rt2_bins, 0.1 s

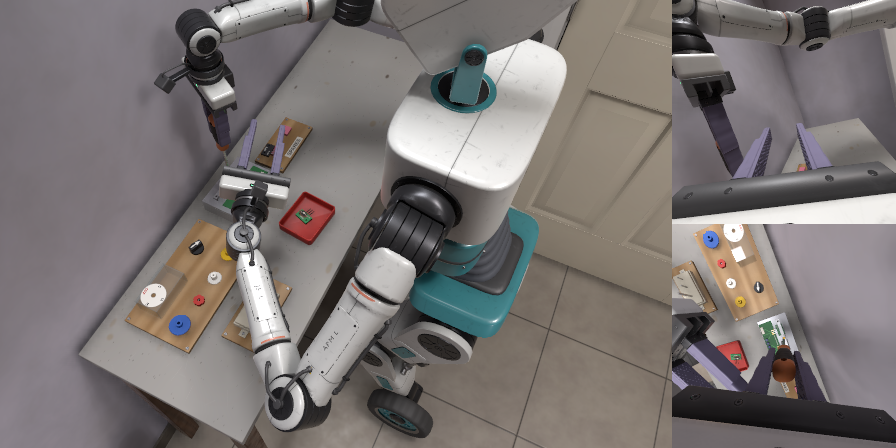R 527 83 997, 5 1 -100, 88 -48 4, 33. L 431 45 1018, 37 -93 5, -91 -37 -20, 47. Base. Camera -59 656 1887, 25 -47 -85, -88 -47 -1

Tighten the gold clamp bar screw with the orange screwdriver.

0 128 128 127 126 128 165 254 128 128 128 128 128 128 162 128 128 128
